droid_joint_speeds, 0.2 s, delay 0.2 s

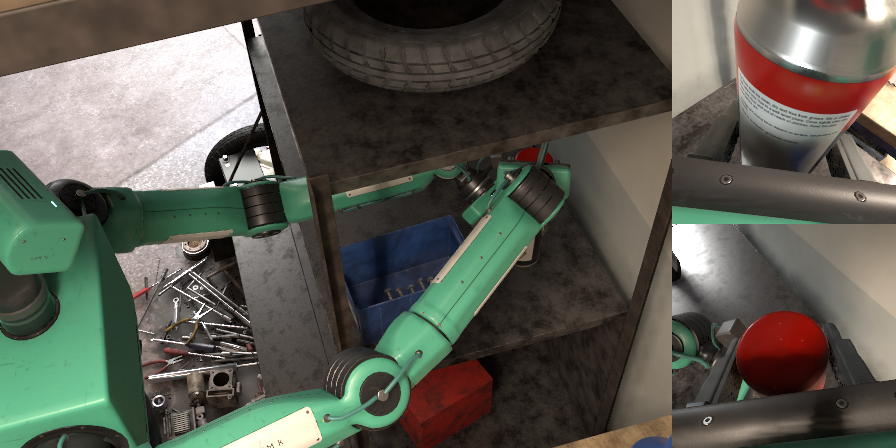R joints 82 -12 -46 31 -103 56 -37, 848 194 302, 36 76 -54, 90 -43 0, 65. L joints 52 21 -27 59 -98 59 -54, 849 176 125, 50 -74 -45, -83 -56 1, 65. Torso joints 767. Camera 385 -724 1343, 8 65 -75, 97 -24 -10

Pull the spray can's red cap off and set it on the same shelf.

[-0.26, 0.26, -0.05, 0.31, -0.05, -0.08, 0.04, 0.48, -0.08, 0.26, 0.07, 0.16, 0.01, -0.04, 0.16, 0.50, -0.001]
